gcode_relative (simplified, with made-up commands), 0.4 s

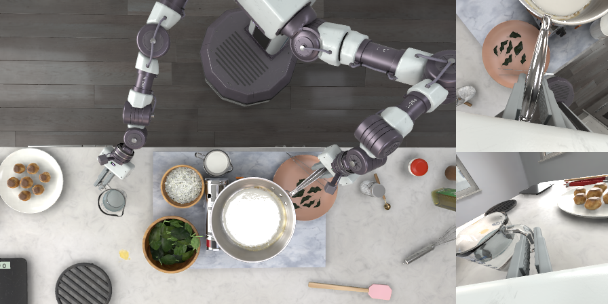R 871 91 55, 97 15 -20, 15 -99 -4, 9. L 305 520 174, 34 -1 -94, -2 -100 0, 23. Camera 482 250 1228, -1 4 -100, -74 67 4

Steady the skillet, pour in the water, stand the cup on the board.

T1 G91 G1 X0.0 Y0.0 Z0.0 A0.0 B0.0 C0.0 S0.0
T2 G91 G1 X0.0 Y0.0 Z0.0 A0.0 B0.0 C0.0 S0.0
